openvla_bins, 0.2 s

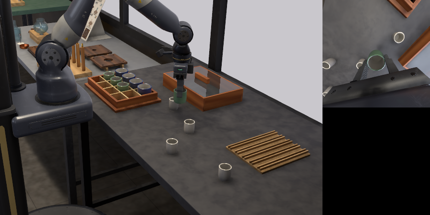R 71 -61 1643, -2 90 44, 12 -43 89, 48. Base. Camera 790, 3 -90 -44

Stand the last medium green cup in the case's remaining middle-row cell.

96 117 148 127 127 127 90 128 128 128
